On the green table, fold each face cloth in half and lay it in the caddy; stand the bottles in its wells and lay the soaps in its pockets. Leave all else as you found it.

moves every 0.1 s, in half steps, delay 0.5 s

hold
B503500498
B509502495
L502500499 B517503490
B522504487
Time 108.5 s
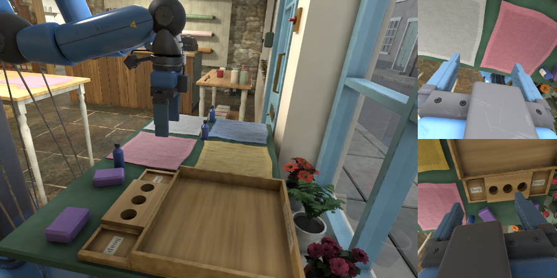C524 R480554381500600500491500400094e402510379 L468552480500600500491500400094e393519484

B523504486
B520503488
B514502491
hold
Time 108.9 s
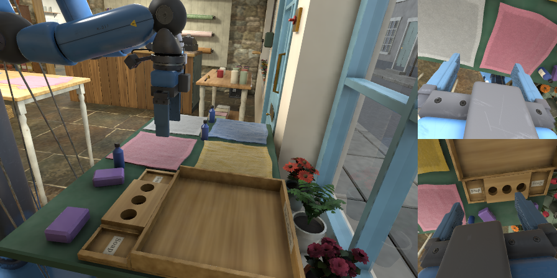C524 R482554380500600500490500401094e403510378 L471551479500600500490500400094e394519483

hold
hold
hold
hold
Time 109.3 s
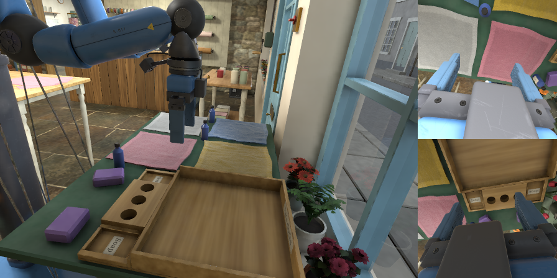C524 R491555375499600500486500401094e412510376 L485553474499600500486500401094e408519481

hold
hold
hold
hold
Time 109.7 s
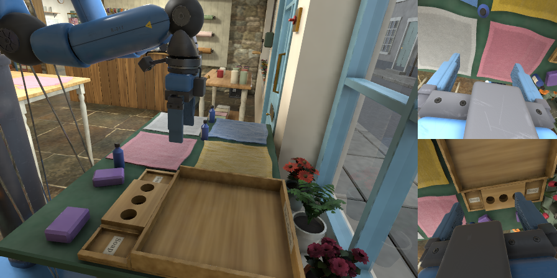C524 R489554374500600500486500401094e411510376 L482552474500600500486500401094e408519481

hold
R495498504500498500500 L496500500500504500500
R495502509500494500497 L497502499500508500497
R492502515500486500500 L496502500500514500500
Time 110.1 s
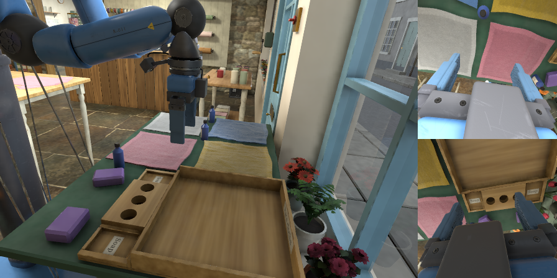C524 R490555374500600500486500401094e411510376 L484552474500600500486500401094e408519481

R486502522500480500500 L491502500500520500494
R477502531500474500500 L487504500500526500500
R471502536500470500494 L484504499500532500497
R470502539500468500500 L481504498500536500500
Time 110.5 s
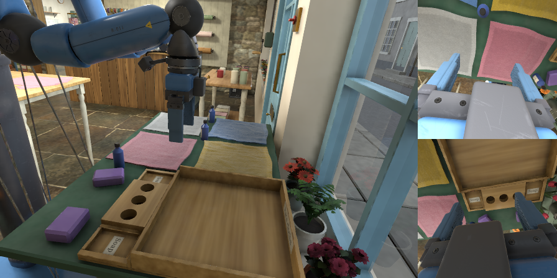C524 R489554375500600500487500401094e411510376 L483552474500600500484500401094e408519481

R471504541500466500497 L481506498500536500497
R472504540500466500500 L484506499500536500500
R472504540500466500496 L484506499500536500496
R472504540500466500500 L484506499500536500500
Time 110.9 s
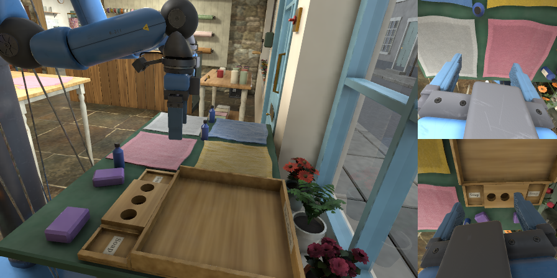C524 R485555382500600500507500400085e406513379 L480553474500600500464500407085e405520482

R471504541500466500497 L482506500500538500497
R471502541500466500500 L482506500500538500500
R471504541501466502497 L482504500500536500497
R471504541501466502500 L481504498500536500500
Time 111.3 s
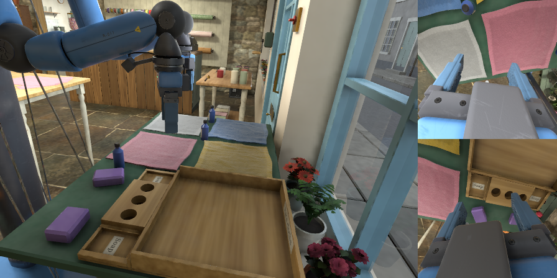C524 R478556390500600500532499405078e401515382 L477554473500600500440500420078e401521482

R471504541500466500496 L481506498500536500496
R471504541500466500500 L484506499500536500500
R472502540500466500497 L484506499500536500497
R471504541500466500500 L484506499500536500500
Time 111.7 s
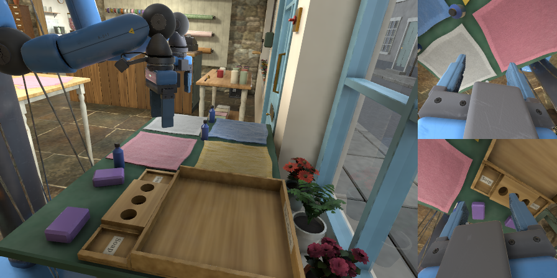C524 R473557398500600499553499415072e397517383 L473556473500600500422500438072e398521482

R471504541500466500497 L482506500500536500497
R473504541502466499500 L482504500500536500500
R471504541501466502497 L483504497500536500497
R470504539501466502500 L483506497500536500500
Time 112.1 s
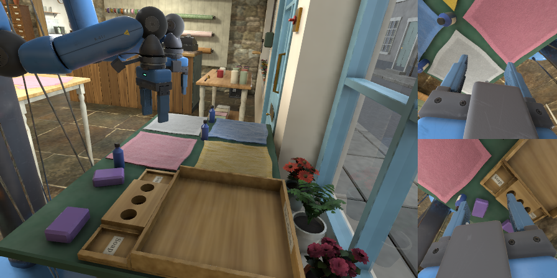C524 R466558407500600499573499432065e392518385 L470557473500600500408500462065e394522482

R473502537500468500500 L484506499500534500500
R478502533500474500500 L487504500500530500500
R482502526500478500497 L488502499500524500497
R488502517500484500500 L493502499500516500500
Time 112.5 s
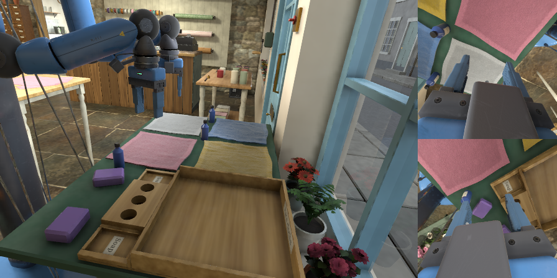C524 R460559416501600500589499454059e388519387 L466558473500600500401500489059e390522483

R492502511500492500500 L496502500500508500500
L498502501500504500500
L500500500
hold
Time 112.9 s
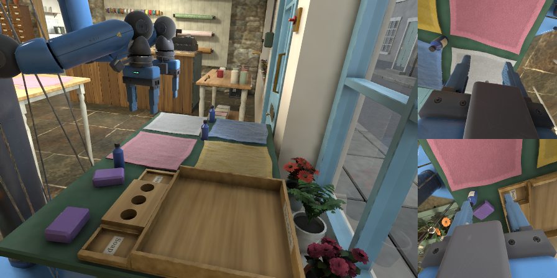C524 R454559423500600499597499474056e385520388 L463559472500600500401500514056e387523483

hold
R500502500 L500502500
R500512500e500512500 L500512500e500512500
R500526500e500528500 L498526501e500528500
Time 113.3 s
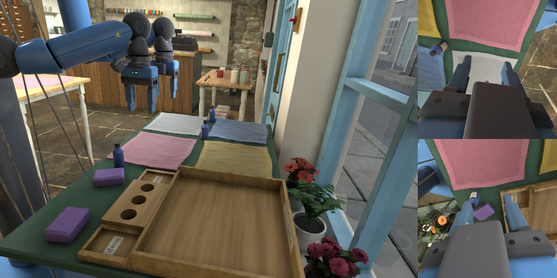C524 R453560425501600499598499480056e384520388 L462560472500600500402500520056e385523483

R500538500e500540500 L498538501e500540500
R500546500e500542500 L500546500e500542500
R500552500e497542499 L502552499e498542501
R500546500502498499500e499540498 L500546500e498540501
R500540500e500540500 L500540500e500540500
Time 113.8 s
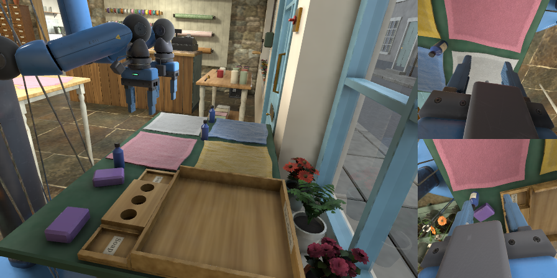C524 R453562425500600499598499480056e384521388 L462562472500600500402500520056e386524483

R500538500500500500500e503540501 L500538500e500540500
R500538500e503540501 L500538500e500540500
R500538500e501540502 L500538500e500540500
R500536500e500540500 L500538500e500540500
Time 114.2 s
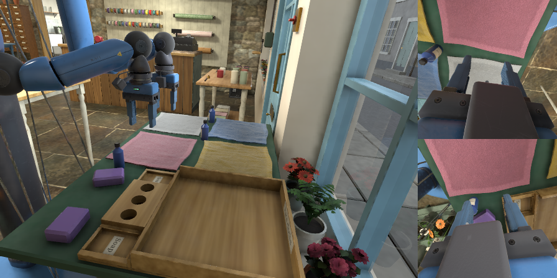C524 R453573425500600500598500480056e384530388 L462572472500600500402500520056e385533483

R500538500e500540500 L500538500e500540500
R500538500e500540500 L500538500e500540500
R498540501e500540500 L500538500e500540500
R498536501e500540500 L500536500e502540499
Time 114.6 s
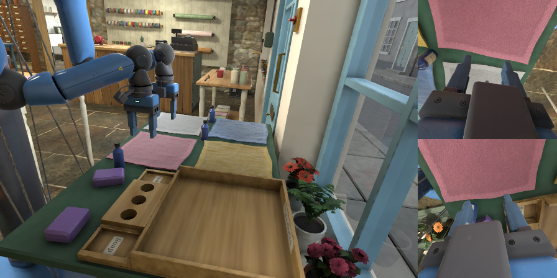C524 R453581425500600500598500480056e384539388 L462581472500600500402500520056e385542483

R500526500e503540501 L500526500e504540498
R500512500e503524501 L500512500e502524499
R500502500
hold
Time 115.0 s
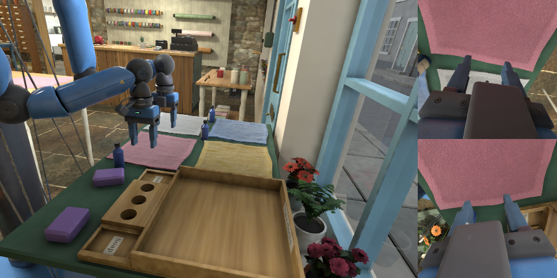C524 R453590425501600500598499480056e384548388 L462590472500600500402500520056e385550483

hold
hold
R500504500 L499504498
R499508498 L499508498
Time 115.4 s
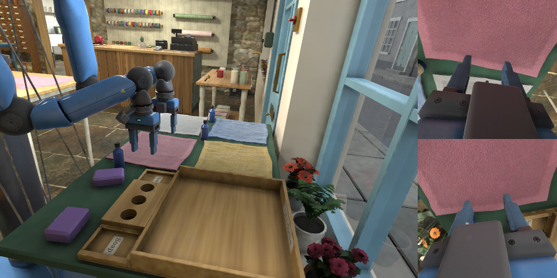C524 R453595426501600500598499480056e384555388 L462594472500600500402501520056e386558483

R498514496 L500514500
R498518496 L500518500
R498520496 L500520500
R499520498 L500520500
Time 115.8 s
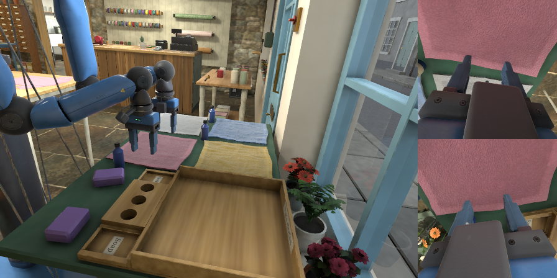C524 R453595426500600500598499480056e384555388 L462595472500600500402500520056e386558483

R499520498 L502520499
R498518496501500502500 L502518499
R498514496 L500514500
R499510498 L500508500
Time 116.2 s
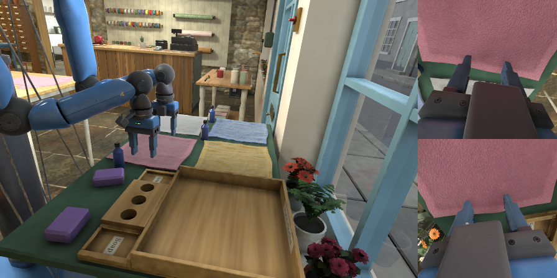C524 R452598425500600500598500480056e383555388 L462598472500600500402500520056e385558483

L500504500501500502500
hold
hold
R499504498500502500490 L500504500500500500490
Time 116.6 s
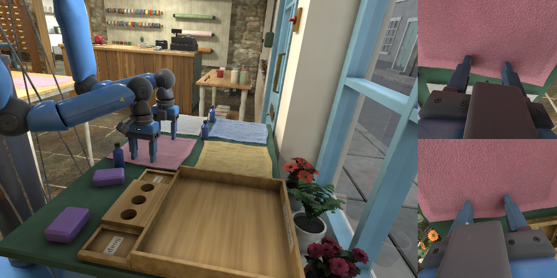C524 R452602424500600500598500480056e383556387 L462602472500600500402500520056e384558483

R499504498500502500490 L500504500500500500490
R499504498500500500490 L500504500500500500490
hold
L498504501500500500490
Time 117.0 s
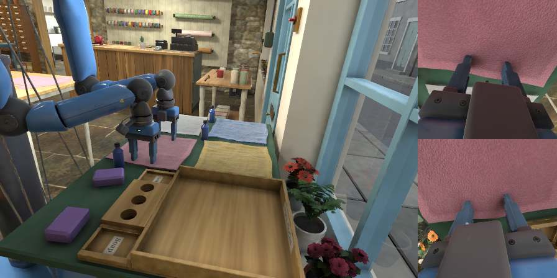C524 R452603424500600500598500480056e383556387 L462602472500600500402500520056e385558483

hold
hold
R500502500498500501490 L500504500501500502500
R500504500498500501490
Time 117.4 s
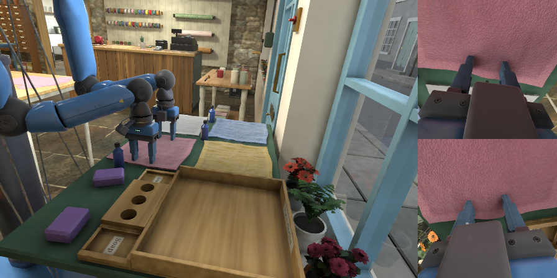C524 R452603424500600501598500480047e382556387 L462603472500600500402500520047e384558483

R500504500
hold
R500504500500500500492 L500504500500500500490
L500504500500500500490
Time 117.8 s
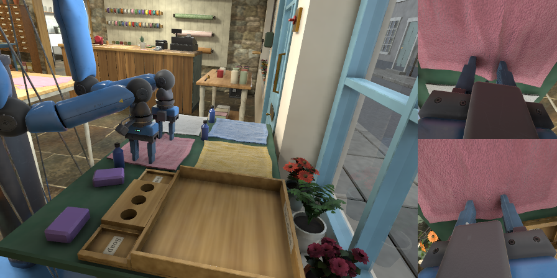C524 R452603424500600501598500480040e382556387 L462603472500600500402500520039e384558483

L500504500500500500490
hold
hold
hold
R500502500500500500490 L498504501501500502490
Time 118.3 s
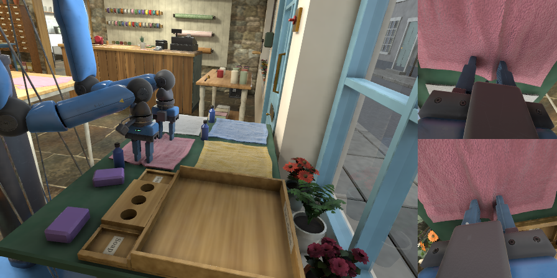C524 R452603424500600500598500480031e382556387 L462603472500600500402500520039e384558483

R500502500500500500490 L498504501501500502490
R500504500500500500490 L500502500500500500503
R499504498500500500497
R499504498500500500503
hold
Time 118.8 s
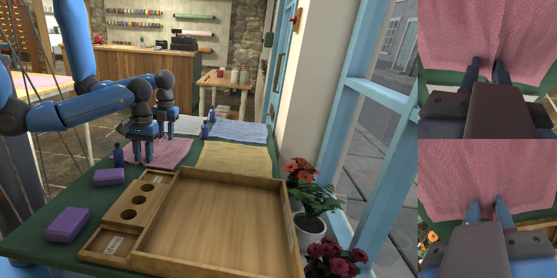C524 R452603424500600500598500480031e382556387 L462603472500600500402500520030e384558483

R500500500 L500500500
hold
hold
hold
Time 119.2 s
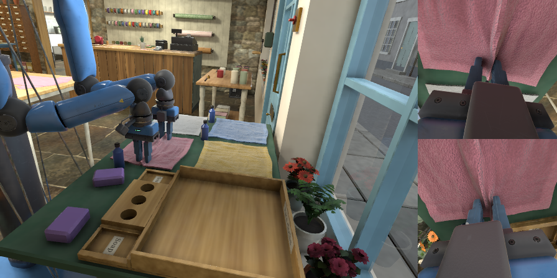C524 R452603424500600500598500480021e382556387 L462602472500600500402500520023e384558483

hold
R500502500500500500490 L500502500500500500490
R500504500500500500490 L500504500500500500490
R500504500500500500490 L500504500500500500490
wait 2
L502502499500500500492
L502502499500500500492
R500504500500500500492 L503504501
R502504499500500500493
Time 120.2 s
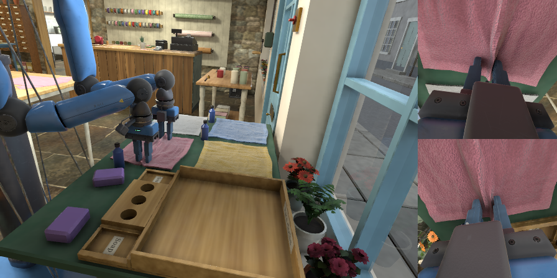C524 R452603424501600500598499480024e382556387 L462602472500600500402500520018e384558483

R502504499
hold
R502500499 L502500499500500500504
hold
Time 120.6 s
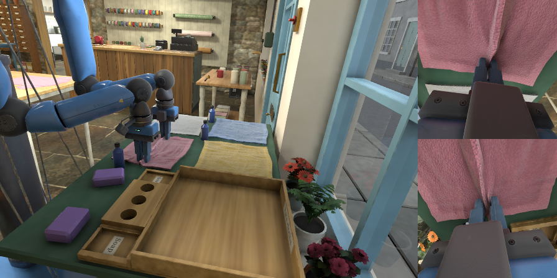C524 R452603424501600500598499480015e382556387 L462602472500600500402500520008e384558483

hold
hold
L501502502500500500497
L501500502500500500494
L500500500500500500494
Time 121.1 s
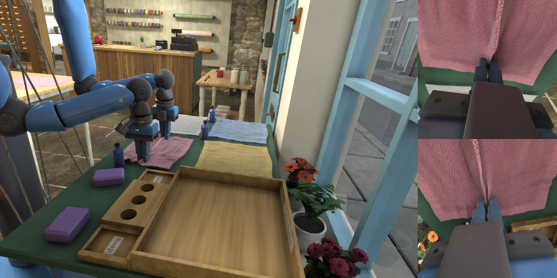C524 R452602424501600500598500480009e382556387 L462602472500600500402500520007e384558483

hold
hold
hold
hold
L502502499500500500490
